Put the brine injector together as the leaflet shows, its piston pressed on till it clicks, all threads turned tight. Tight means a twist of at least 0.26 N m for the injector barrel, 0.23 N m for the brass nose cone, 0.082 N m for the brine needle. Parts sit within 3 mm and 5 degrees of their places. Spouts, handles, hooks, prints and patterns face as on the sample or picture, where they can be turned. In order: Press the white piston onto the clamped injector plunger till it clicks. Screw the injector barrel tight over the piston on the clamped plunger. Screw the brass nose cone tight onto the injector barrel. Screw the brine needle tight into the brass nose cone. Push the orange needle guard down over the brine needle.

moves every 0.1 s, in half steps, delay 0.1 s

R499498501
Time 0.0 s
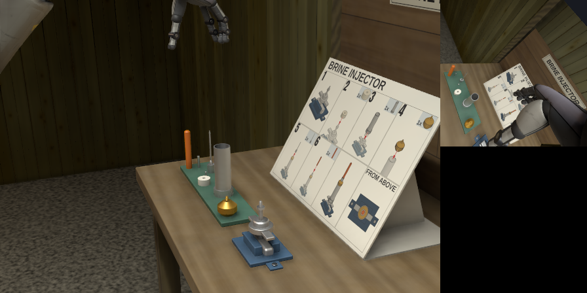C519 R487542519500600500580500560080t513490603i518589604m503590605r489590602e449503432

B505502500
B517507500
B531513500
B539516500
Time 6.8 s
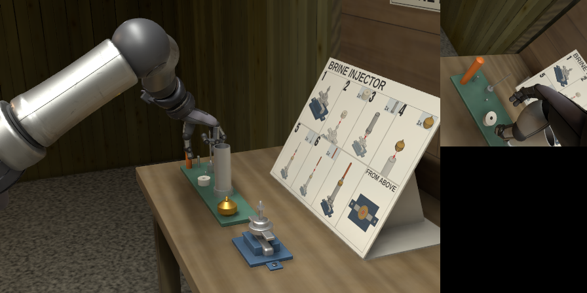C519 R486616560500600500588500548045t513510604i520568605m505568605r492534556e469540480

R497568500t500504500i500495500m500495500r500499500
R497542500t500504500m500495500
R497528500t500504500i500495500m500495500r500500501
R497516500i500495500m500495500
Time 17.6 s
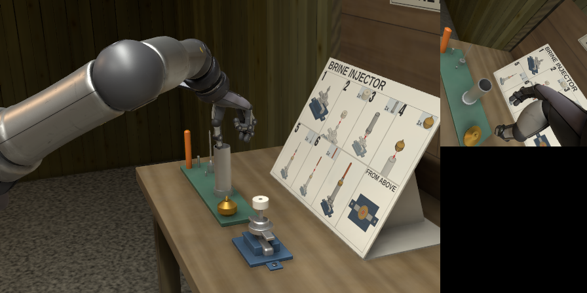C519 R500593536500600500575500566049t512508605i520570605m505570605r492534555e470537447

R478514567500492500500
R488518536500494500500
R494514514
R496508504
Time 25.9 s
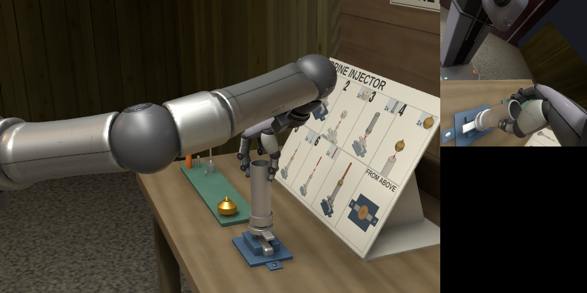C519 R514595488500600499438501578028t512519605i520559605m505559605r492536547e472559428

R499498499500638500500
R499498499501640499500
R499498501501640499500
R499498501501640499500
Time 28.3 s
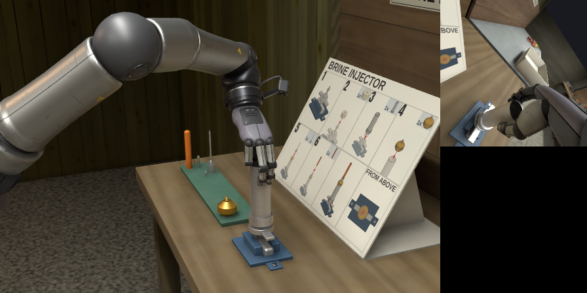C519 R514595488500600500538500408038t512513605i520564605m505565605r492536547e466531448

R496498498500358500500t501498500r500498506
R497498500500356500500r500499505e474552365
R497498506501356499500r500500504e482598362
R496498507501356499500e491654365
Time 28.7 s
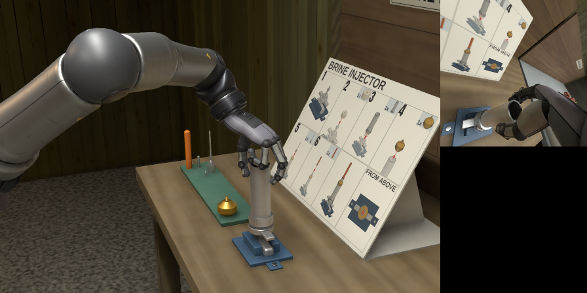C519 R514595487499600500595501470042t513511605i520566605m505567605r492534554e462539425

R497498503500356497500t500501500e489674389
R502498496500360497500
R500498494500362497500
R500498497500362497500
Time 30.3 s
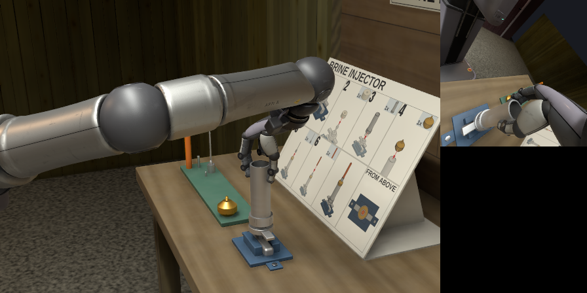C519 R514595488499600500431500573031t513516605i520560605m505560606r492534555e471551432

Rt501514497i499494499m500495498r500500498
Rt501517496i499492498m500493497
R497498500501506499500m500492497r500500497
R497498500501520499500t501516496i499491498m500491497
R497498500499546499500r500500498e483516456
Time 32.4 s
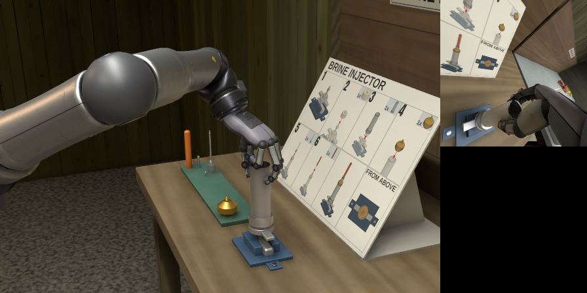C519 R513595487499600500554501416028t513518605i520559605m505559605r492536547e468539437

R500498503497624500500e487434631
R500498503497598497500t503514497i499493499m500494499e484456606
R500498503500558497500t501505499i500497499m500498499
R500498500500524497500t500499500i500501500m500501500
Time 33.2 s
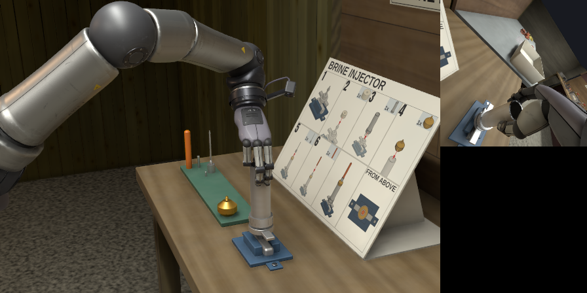C519 R514595488500600500520500402035t513515605i521563605m505562605r492536547e464528455

R497498500500368500500t500497500r500498505e470488402
R497498500500360500500r500498506
R496498501500358500500i499501500r500499505e472530366
R497498503500358500500r500500504
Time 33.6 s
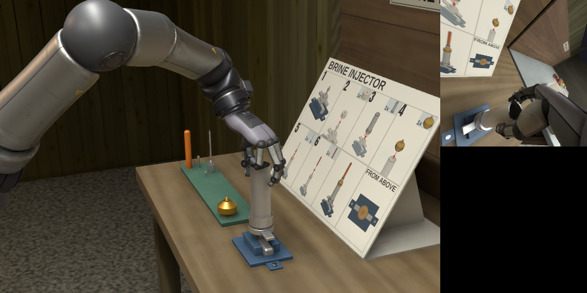C519 R514595487499600500585501448042t513512605i520566605m505567606r492534553e459528436

R496498504501370499500
R497498503500384497500e493616382
R497498503500392497500e505648401
R500500503499386499500e512674423
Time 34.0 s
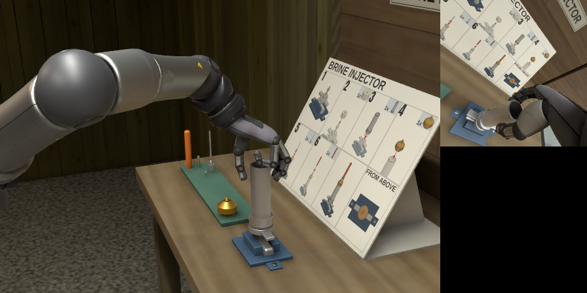C519 R513595488500600500596500528042t513512605i520566605m505567606r492534555e458545414

R501500501500376500500e508648454
R500502497500368500500e506602478
R499500496499364499500
R500498497500362497500
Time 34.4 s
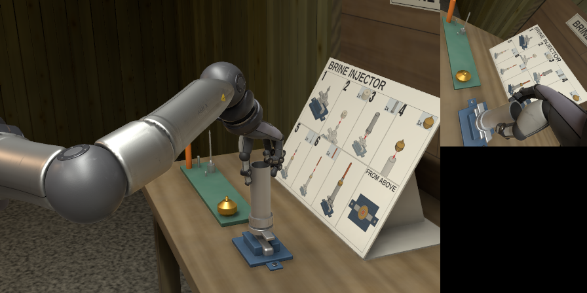C519 R513596487498600499556502583042t513512605i520566605m505567606r492534555e459565409

R500496500501362499500
R500496503501360499500
R498498504503358500500t500502500i500498500m500498500
R498496507504372499500t500505500i500495500m500495500
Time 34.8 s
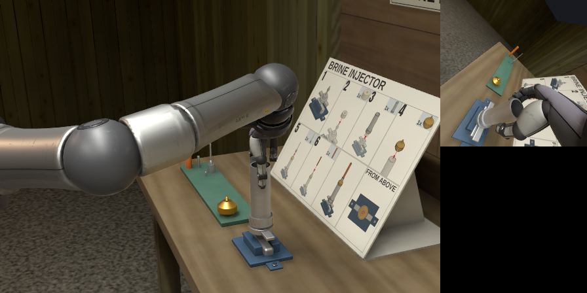C519 R514595487500600498475502597042t513512605i520566605m505567606r492534555e466555419

R498496507506396500500t500505500m500495500
R498496504503432500500t500505500i500495500m500494500
Rt500505500i500495500m500494500
R497498500500488500500t500505500i500494500m500494500
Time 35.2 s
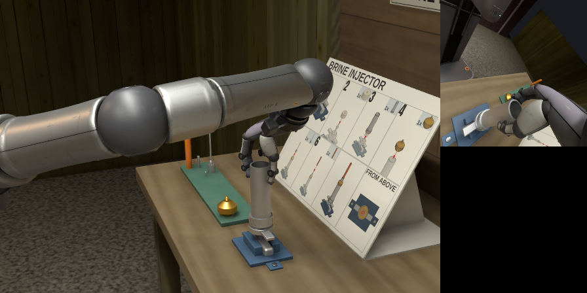C519 R514595488499600500432499574031t513517605i520561606m505560606r492534555e471552431

Rt500502499i500498499m500499499
Rt500508498i500496499m500497498r500500499
Rt501514496i499494498m500494497r500500497
R497498500499512499500t501516496i499492498m500492497
R497498500499530499500i499491498
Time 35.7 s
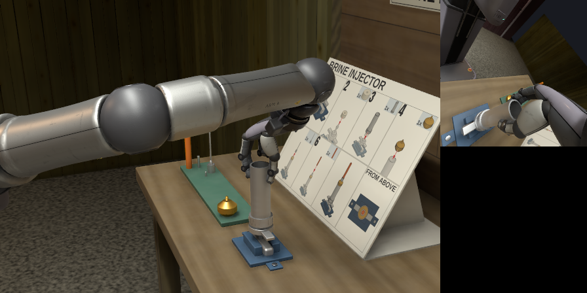C519 R514595488499600500432499573028t513519604i520560605m505560605r492534554e471552431

R497498500499566499500m500492498r500500498
R499498499499604499500r500500498
R499498499500628500500r500500498e446546402
R497500500501636499500
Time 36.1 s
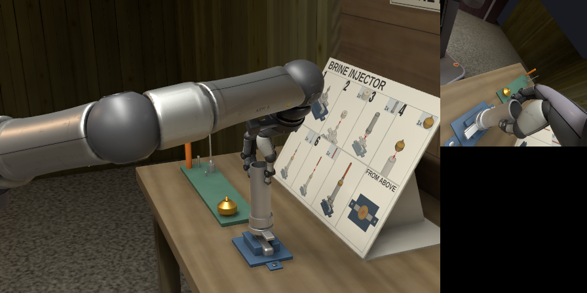C519 R514595487500600498469502595028t512519604i520560605m506560605r492534551e465555418

R499500501501636499500r500500498
R499498501501634499500
R499498501501634499500e485548473
R499498501501634499500t503514497m499491497r500501498
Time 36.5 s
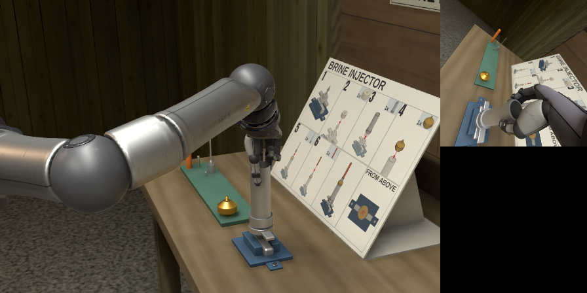C519 R514595488499600499557502582028t512519604i520560605m506560605r492534549e459564409

R499498501501638499500
R499498501500642497500
R499498501500644497500
R499498501499644499500r499501499
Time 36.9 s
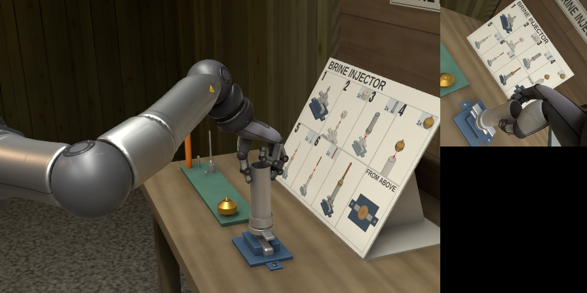C519 R514596487498600500599502512028t513519604i520560605m505559605r492535547e463558414

R500498500499644499500
R500498500499644499500
R499500501499644499500e526426627
R499500501497644500500e511422636
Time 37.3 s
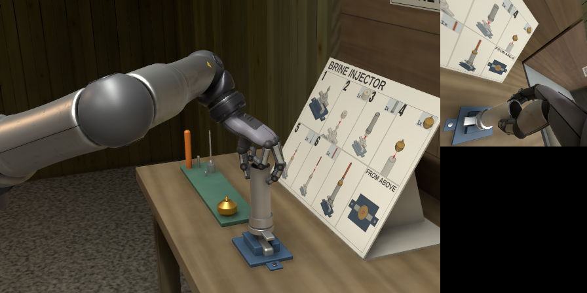C519 R514596487499600501572501431028t513518604i520559605m505559605r491536547e468542434

R499500501497636500500t502516496m500494498e494424636
R499498501497614497500e486440618
R499498501500582497500t501510498i499495499m500496499e486462587
Rt500502500i500499500m500499500
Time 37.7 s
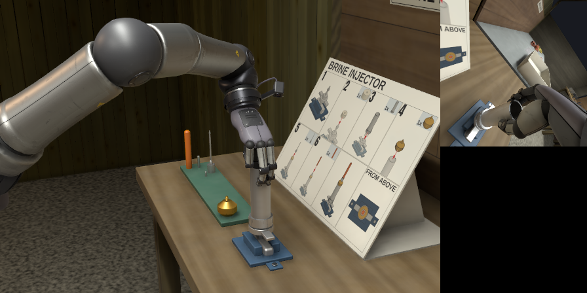C519 R514596488500600500509500400028t512518604i520559605m505559605r491536547e467531455

R499498501501510499500t501499500i500501500m500501500e488482525
R499498501500484500500t501497500i500503500m500502500
R499498501500456500500t501497500i500504500m500503500
R499498501500416500500t501495500i500506500m500505500r500499501
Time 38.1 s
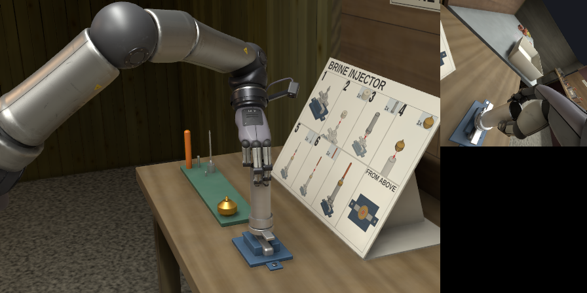C519 R514596488500600500508500400033t512516604i520561605m505561605r491536547e464528457

R499498499500382500500t500496500m500506500r500499504e477486414
R497498500500364500500t500498500m500504500r501498506
R496498501501358499500r501499506e474520371
R497498503501356499500m501500500r500499505
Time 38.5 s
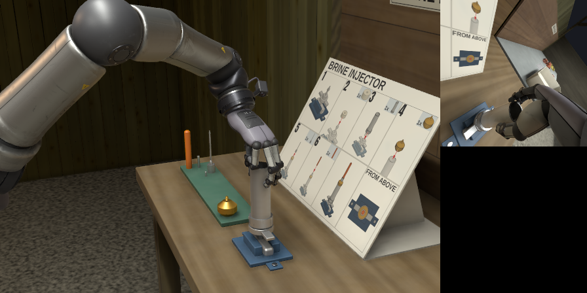C519 R514596487499600500570501429042t513512604i520566605m505567605r491534551e460527439

R496498504500360497500r500500503e475566364
R496498504499372499500r500500502e485592374
R497498503499384499500e500636387
R498498504500384500500e508670407
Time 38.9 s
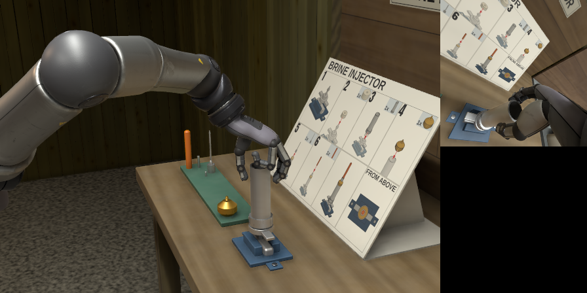C519 R514595487499600500600501504042t513512604i520566605m506567605r492534555e458542417

R500500503500376500500e509670437
R500500497499370499500
R500500494500366497500e505562490
R499498499501364499500
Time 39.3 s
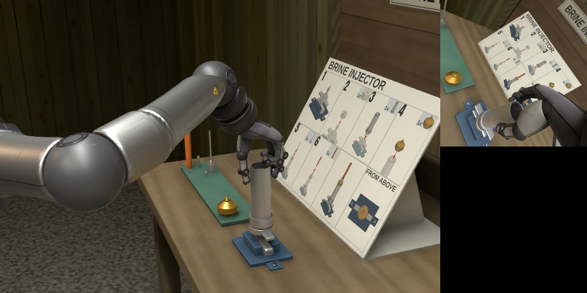C519 R514596487499600499563501578042t513512604i520566605m506566605r492534555e459564409

R500500500501362499500e526470533
R500498503501360499500
R498498504501358499500
R498496507503364500500t500505500i500495500m500495500
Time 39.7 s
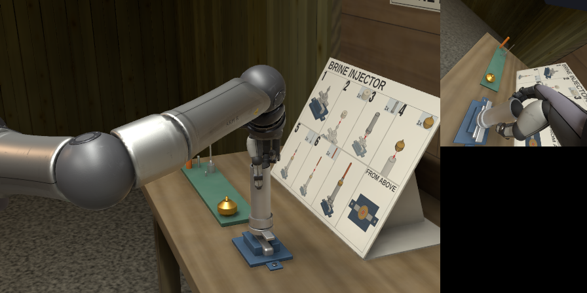C519 R514596487499600498494502600042t513512604i520566605m506566605r492534555e465557417

R498496507503386500500
R498496504503416500500t500505500i500495500m500495500
R497498503503452500500t500504500i500495500m500495500
R497498500t500504500i500495500m500495500
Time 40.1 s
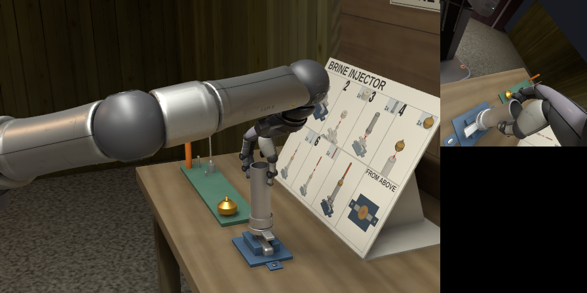C519 R514596488500600500433500574032t513517605i520561605m506561605r492534555e471552431

Rt499500500i500499500m499500500
Rt500506499i499498499m500498499
Rt501512497i499495499m500495498r500500498
Rt501516496i499492498m500493497
R497498500499502499500r500500497
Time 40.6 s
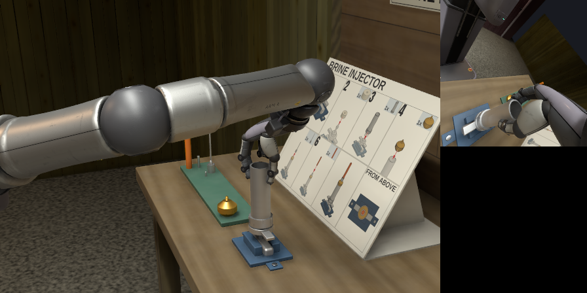C519 R514596488500600500431500573028t513519604i520560605m505560605r492534554e472552431

R497498500499514499500i499491498m500492497
R497498500500534500500m500492498r500500498
R497498500500570500500r500500498
R499498499500606500500e454532411
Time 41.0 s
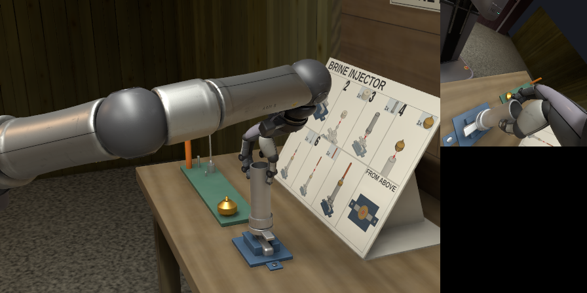C519 R514596488500600499453501588028t512519604i520560605m505560605r492534551e469553426

R499498499499628499500t502515497r500500498
R499498501501636499500
R499498501501638499500r500500498
R499498501501638499500
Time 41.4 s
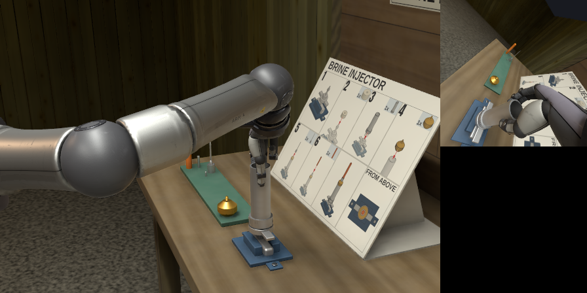C519 R514596487499600498523502597028t512520604i520560605m505560605r492534549e461561411

R499498501501638499500e486540477
R499498501501638499500t503514496m500491497r500501499
R499498501500640497500
R499498501500642497500
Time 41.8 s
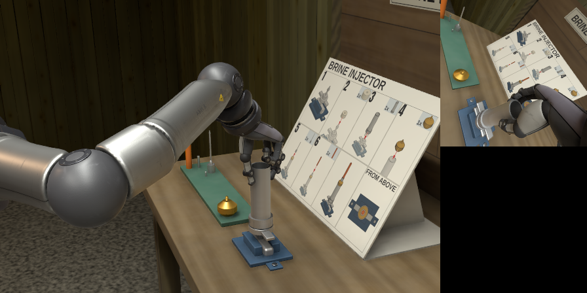C519 R514596487498600499587502549028t513519604i520560605m506560605r492535548e460563410

R499498501500644497500
R499498501500644497500r500501499
R501498501499644499500
R500498500499644499500
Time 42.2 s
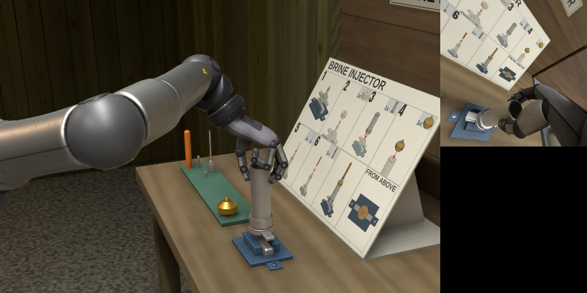C519 R514596487499600501593502464028t513519604i520560605m506559605r492536547e466547424

R499498501499644499500e522426631
R499500501497644500500e505422639
R499498501499632499500t502516496m499494498e491428636
R499498501499608499500e486446616
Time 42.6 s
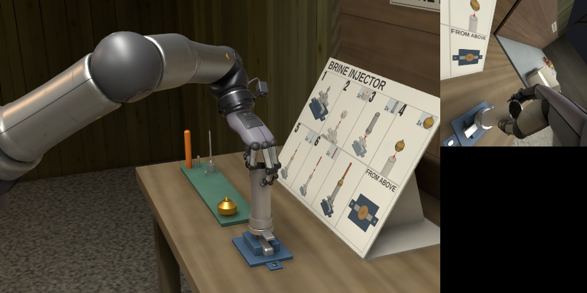C519 R514596487499600500533501406028t513518604i520559605m505559605r492536547e468533448

R499498501500574497500t501508498i499497499m500497499e487468579
R499498501t501500500i501500500m501500500
R499498501500504500500t501498500i500502500m501501500
R499498501500480500500t501497500i500503500m500502500
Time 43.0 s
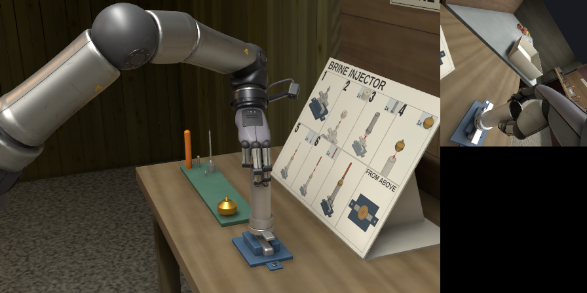C519 R514596487500600500503500400031t512517604i521560605m506560605r492536547e466529457

R499498501500448500500t501496500i500504500m500503500
R499498501500408500500t500496500i500505500m500505500r500499502e479482440
R497496500500376500500m500505500r500499504
R497496500500362500500r500498506e472500386
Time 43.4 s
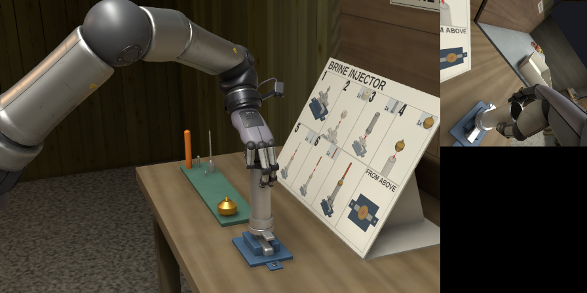C519 R514596487499600500557501418040t513512604i520565605m506566605r492535550e463527449

R496498501501358499500r500499505
R497498503501356499500r500499504e473548361
R496498504501360499500i500501500r500500503
R496498504499370499500e486604375
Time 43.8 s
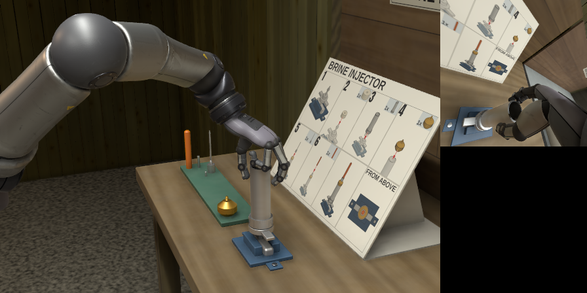C519 R514596487499600501598501480041t513512604i520566605m506567605r492533554e458533426

R496498504499378499500e502652388
R498500504499376499500e511680415
R500500500500370500500e507658446
R502502496500366500500e504604475
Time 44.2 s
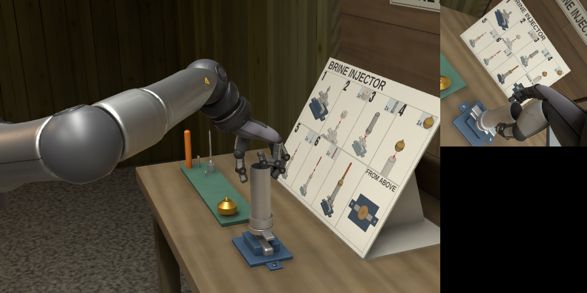C519 R513596488499600499584502554042t513512604i520566605m506567605r492534555e459560410

R502500496501364499500
R500498497500362497500
R500496500503362497500
R500498503501360499500
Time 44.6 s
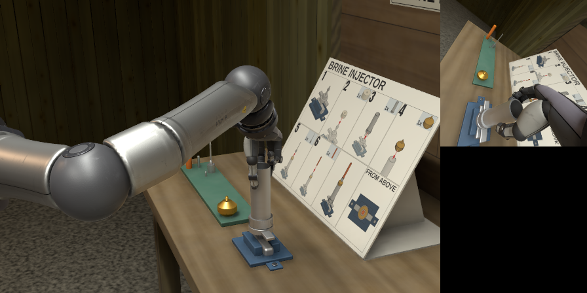C519 R514596487499600498517502598042t513512604i520567605m506567605r492534555e461561412

R500498506503358500500t500502500i500499500m500499500
R498496507504372499500t500505500i500495500m500496500
R498496507504396499500
R496496504503432500500t500505500i500495500m500496500
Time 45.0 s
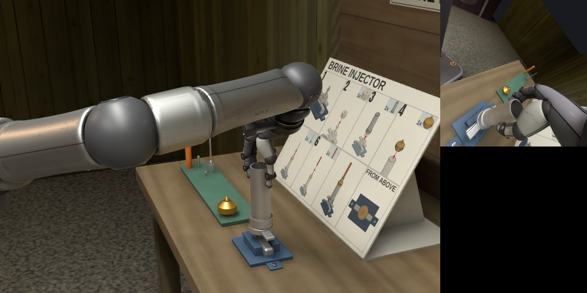C519 R514596487500600500443500582035t513515604i520563605m506564605r492534555e470552427

R496498501t500504500i500496500m500496500
R497498500500488500500t500504500i500496500m500496500
Rt500499500i499500500m500496500
Rt500501500i499499500m500499500
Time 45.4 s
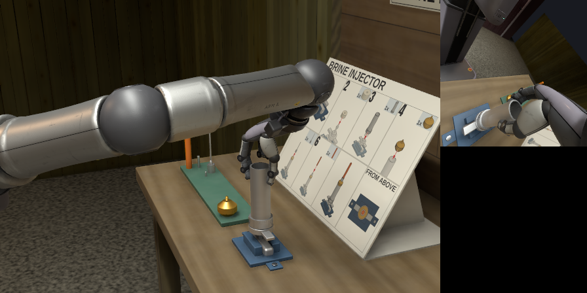C519 R514596488500600500431500573031t513516604i520561605m506560605r492534555e471552431

Rt500508498i499496499m500497499r500500499
R500498500500512500500t501520495i499491498m499492497r500500497
R500498500500530500500t503530490i499485496m499486495
R499498501499566499500t504533487i498483495m499484494
R497498500499600499500i498481494m500483493r500500498e457530414
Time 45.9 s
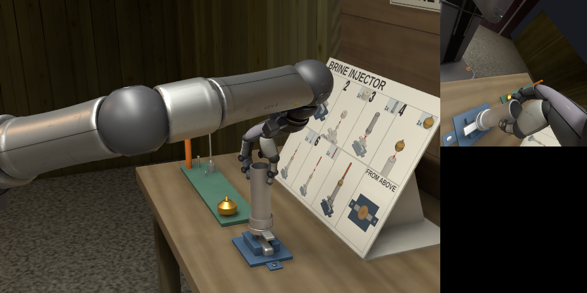C519 R514596487500600500440500580027t513520604i521560605m505560605r492534553e470552427

R497498500499624499500r500500498
R497498500501634499500r500500498
R499498501501636499500r500500498
R497498503503634500500
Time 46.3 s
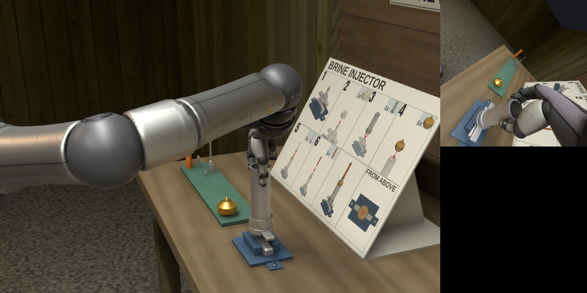C519 R514596487500600498509502600026t512520604i522560605m506560605r492534551e461561412

R497498503501634499500t504532487i496482495r500500498
R499498501501636499500e497514494
R500498503501640499500
R500498503501640499500r500501499
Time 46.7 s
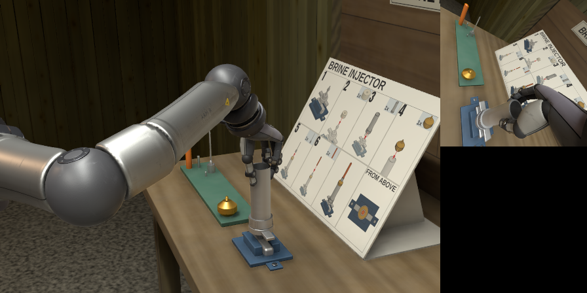C519 R513596487499600499579502561027t512520604i520560605m506560605r492534549e460564409

R501498501500640497500
R501498501500640497500
R501500501500640497500
R500500500501640499500r500501499
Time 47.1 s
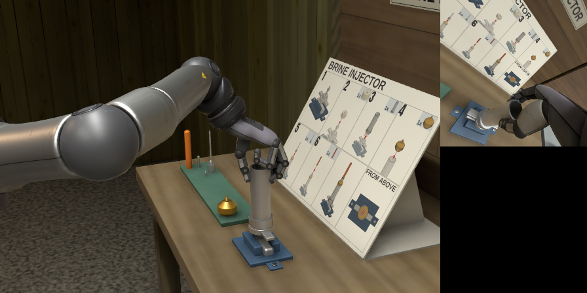C519 R513596488499600500598501481027t513520604i520559605m506559605r492535548e465547423

R500498500500626500500
R500498500500608500500
R500498500500584500500e511470575
R497498500500566500500t508534486e503472561
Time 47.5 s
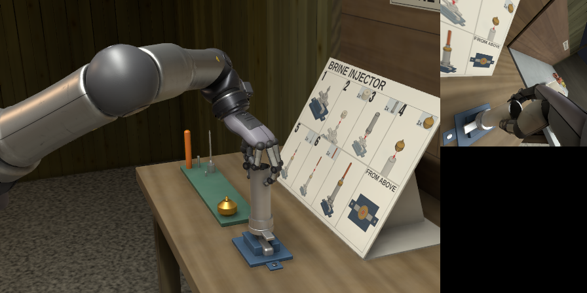C519 R514596488500600500556500417027t508519604i520558605m506559605r492536547e469538440

R497498500500554500500e497474552
R497498500500548500500e496476548
R497498500500540500500t513534486
R497498500500530500500e498486530
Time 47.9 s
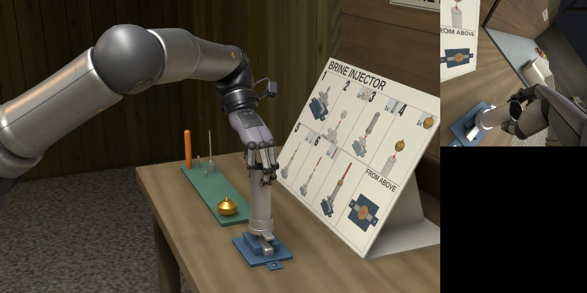C519 R514596488500600500531500405026t506520604i520558605m506559605r492536547e468534448

R497498500500522500500
R497498500500518500500t514534486
R497498500500516500500e498494516
R497498500500516500500
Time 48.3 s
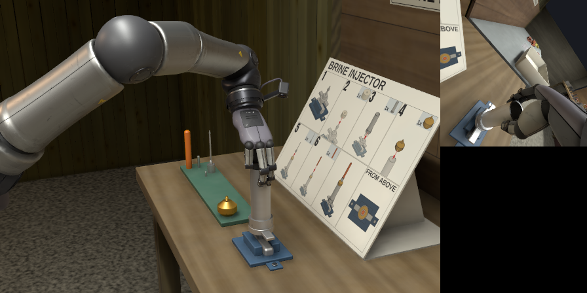C519 R514596488500600500518500402026t508520604i521558605m506560605r492536547e468533452

R497498500500516500500t514534485
R497498500500516500500e497496514
R497498500500516500500
R496498501500518500500
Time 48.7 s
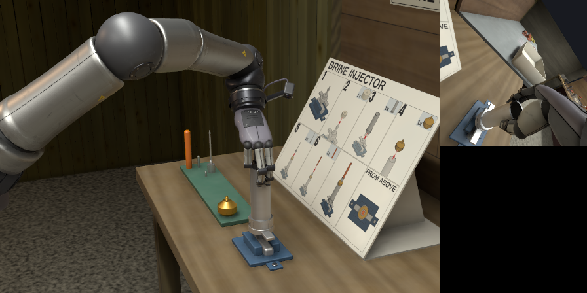C519 R514596488500600500510500401026t510519604i521558605m506560605r492536547e467532454

R494498500500518500500e498494516
R497498500500494500500e499500496
Rt514534485m498482493
hold
